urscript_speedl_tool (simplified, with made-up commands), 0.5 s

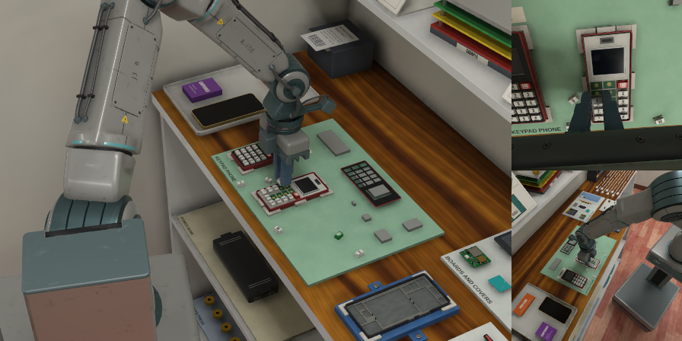R 53 1049 1254, 0 100 0, 46 0 -89, 13. Base. Camera 1094, 0 64 77, 100 0 0

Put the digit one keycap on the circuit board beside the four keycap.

speedl(in_tool([0.000, -0.001, 0.012, 0.00, 0.00, 0.00]), a=5)
rq_move(230)
set_base([0.000, 0.000, 0.000])
